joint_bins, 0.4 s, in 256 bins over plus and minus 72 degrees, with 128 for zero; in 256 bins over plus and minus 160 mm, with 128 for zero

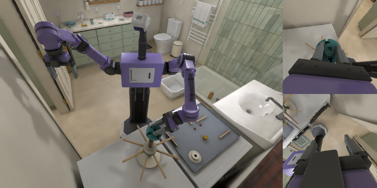R joints 169 37 27 63 68 159 114, 431 -414 581, 0 0 -100, 0 -100 0, 94. L joints 138 2 9 69 70 -79 104, 622 48 364, 7 -78 -62, -100 -10 0, 39. Torso joints 824. Base. Camera 1013 -67 1022, -71 6 -70, 4 100 4

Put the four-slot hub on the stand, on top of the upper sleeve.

128 128 128 128 128 128 128 255 126 128 128 130 128 131 124 79 128 128 128 128
